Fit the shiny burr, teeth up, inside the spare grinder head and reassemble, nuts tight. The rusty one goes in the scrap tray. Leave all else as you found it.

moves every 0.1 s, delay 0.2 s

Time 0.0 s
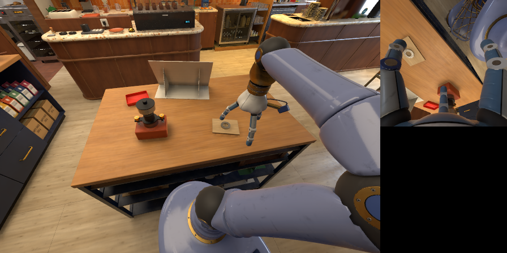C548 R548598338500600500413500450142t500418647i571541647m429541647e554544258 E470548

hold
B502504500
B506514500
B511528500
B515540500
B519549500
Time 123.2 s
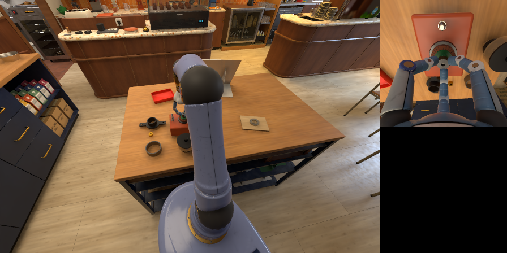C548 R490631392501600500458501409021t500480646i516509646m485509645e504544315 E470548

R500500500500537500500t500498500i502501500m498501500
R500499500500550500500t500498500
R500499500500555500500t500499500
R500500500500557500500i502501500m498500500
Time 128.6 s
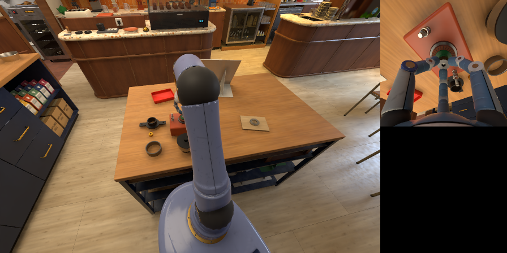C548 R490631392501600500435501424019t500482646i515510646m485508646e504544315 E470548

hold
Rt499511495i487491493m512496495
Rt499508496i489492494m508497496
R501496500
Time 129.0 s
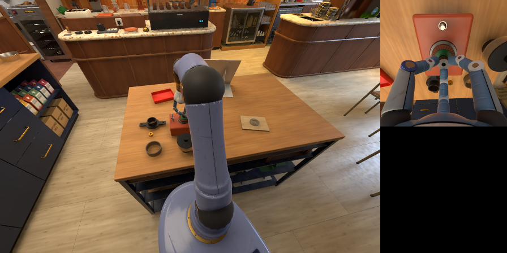C548 R490630392500600500460500408019t500482646i516509646m487509645e504544315 E470548

R501488500
R504481499500501500500i488493494
R509478499500503500500
R522480499500508500500
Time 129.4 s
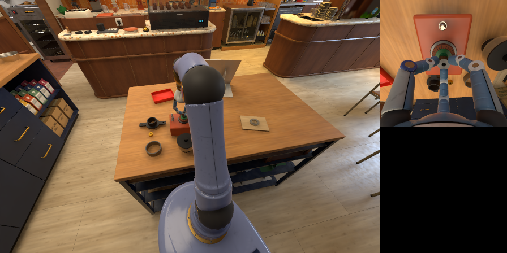C548 R490628392500600500460500408019t500482646i516509647m487509645e505544315 E470548

R539487497500513500500
R553496496500518500500
R559505496500522500500
R558514496499523500500t499509496i487492493m509496496
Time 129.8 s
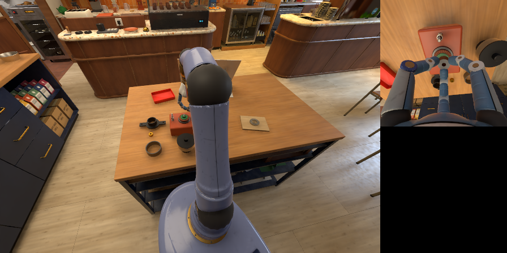C548 R499620391500600500450500413019t500482646i516510647m486509645e508542312 E470548

R556522496500523500500e508502506
R552531496500523499500t499508497i488492494m508496497e507505510
R546539496500524499500t499510496i486491492m510495495
R536546497500522499500t499511495i485490491m512494494
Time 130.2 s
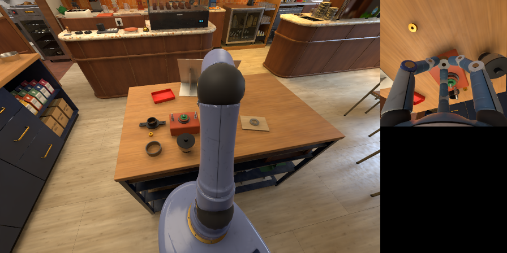C548 R524626389499600500424500435019t500482646i516510646m486509645e513541312 E470548

R526550498500520499500t499512494i483489490m514493493
R515546499500515499500
R508537499500509499500m513494493
R502526499501504500500
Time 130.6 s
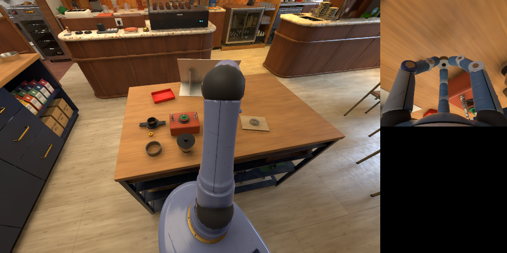C548 R540645388500600500407500462019t500483646i516510646m486508646e517546319 E470548

R500516500501501500500
R500508500
R499503500t499510496i486491492m511495495
Rt499508497i488492494m508497496
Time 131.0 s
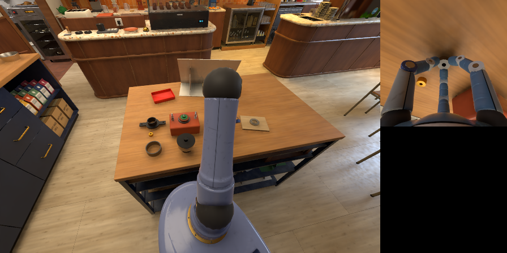C548 R542657388500600500404500471019t500483646i516510646m486508645e518549325 E470548

Rt499508497
Rt499508496
Rt500504498i494496497m504498498
R500499500t500501500i499500500m501500500
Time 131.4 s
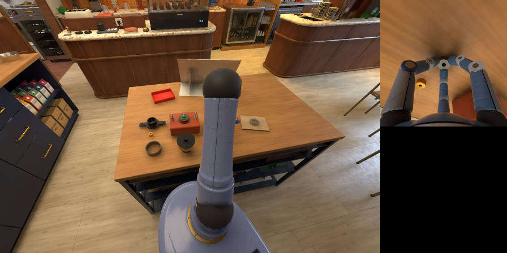C548 R542658388500600500405500470019t500482646i516510646m486509646e517550325 E470548

Rt500499500i501500500m499500500
R500498500t500498500i501501500m499501500
R500493500t500498500i502501500m498501500
R500485500t500497500i502501500m498502500
R499472500500501500500t500495500i505502500m495503500
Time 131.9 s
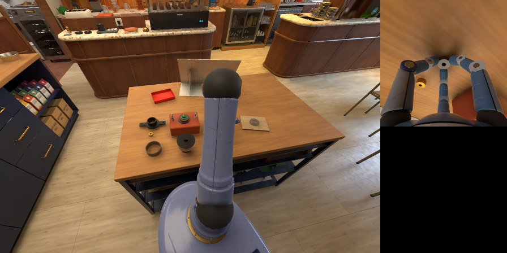C548 R542658388500600500405500470023t500480646i517511647m484509646e517550325 E470548

R496459500500503500500m495503500
R487450501500508500500t500497500
R476447502499514500500m497501501
R463451503499518500500
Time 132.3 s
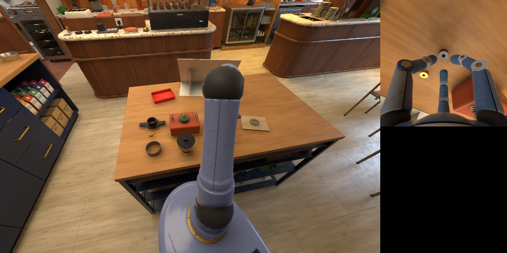C548 R541646388500600501404500472032t500476646i521513647m480512646e517546320 E470548

R452459504499520500500
R443471504499521500500
R438481504500522501500
R437491504500521501500e477502499
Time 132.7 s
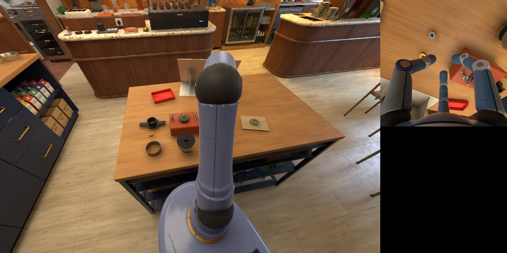C548 R524624389501600500400501500036t500475646i522513647m478513647e509541311 E470548

R439499504499520501500
R448506504499517500500
R464511502500512500500
R479511501500507501500
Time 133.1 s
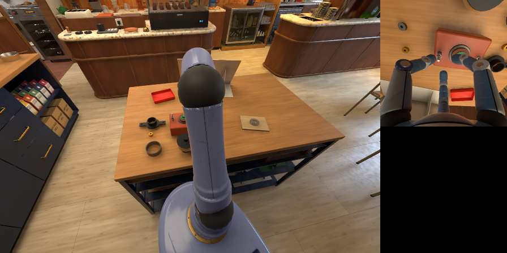C548 R501621391501600500404501527036t500475646i522513647m477513647e502542311 E470548

R491506500
hold
hold
hold
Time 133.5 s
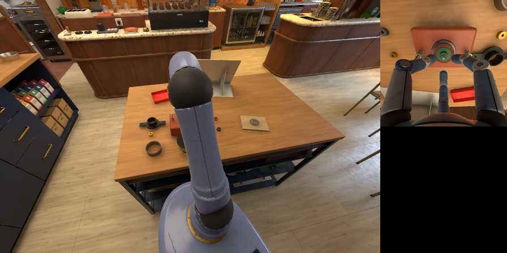C548 R490625391501600500408501539036t500475646i522513647m477513647e498544313 E470548

hold
hold
R500500501
hold
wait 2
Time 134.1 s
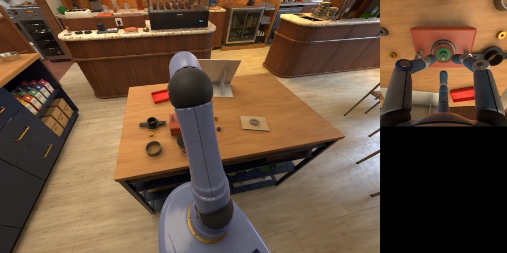C548 R490625391500600500408500539036t500475646i522513647m477513647e498544313 E470548

R501507500
R501515501
R500519502
R500518502501500500500
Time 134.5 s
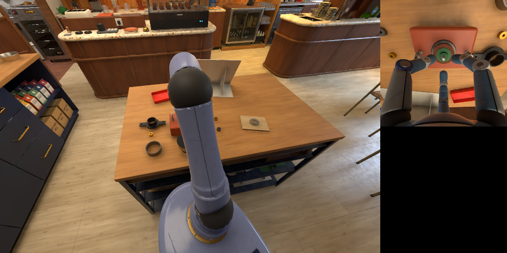C548 R490628392500600499408500539036t500475646i522513647m477513647e498545314 E470548

R500516500
R500512500
R500506500
hold
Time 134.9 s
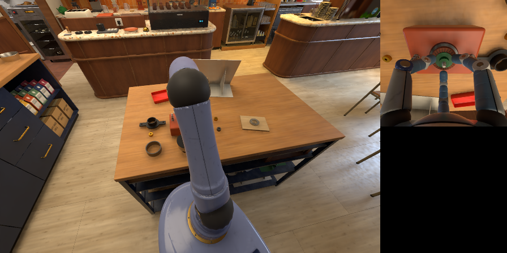C548 R490634392500600500408500539036t500475646i522513647m477513647e497546315 E470548

hold
R500500500
Rt500502500i497498500m503498500
Rt500508500i492495500m508496500
Rt500502500i498498499m503499499
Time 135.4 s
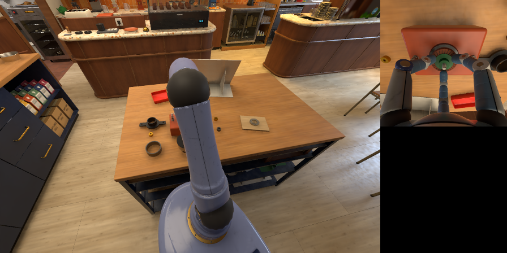C548 R490635392500600500408500539035t500475646i522513647m478513647e497546316 E470548

Rt500504498i493496496m507496496
Rt500506497i490494495m510494495
Rt500508498i489494496m510494496
Rt500507498i488494496m511494496
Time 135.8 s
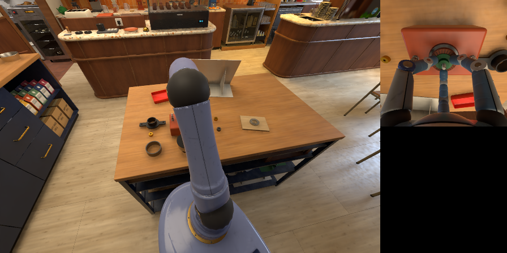C548 R490635392500600500408500539026t500480645i519511646m482510646e497546316 E470548

Rt500508498i487493495m512493495
Rt500508497i486492494m514493494
R501499500t500509496i485492493m515492493
R501491500t500510495i484491492m516491492
R501482500t500511495i483490491m517491491
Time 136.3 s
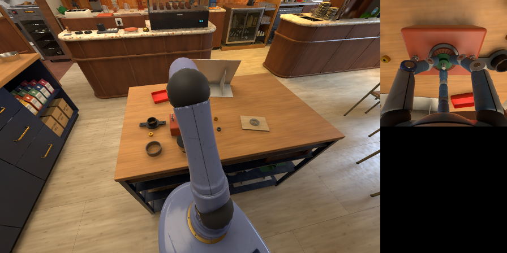C548 R490635392500600500408500539025t500481646i519511647m482510647e497546316 E470548

R501474499t500512494i481490490m518490490
R504470498i480489489
R516473492t500513494m520489489
R530481485t500514493i479488488m521488488
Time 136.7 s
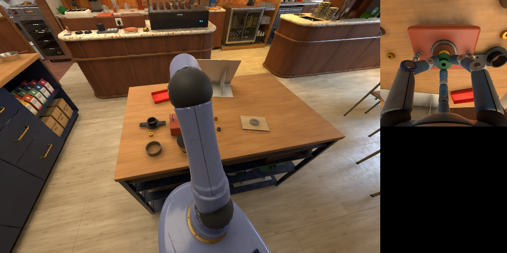C548 R491625392500600501408500539025t500481646i519511647m482510647e499544313 E470548

R544494478
R554506473
R557516471
R556523471
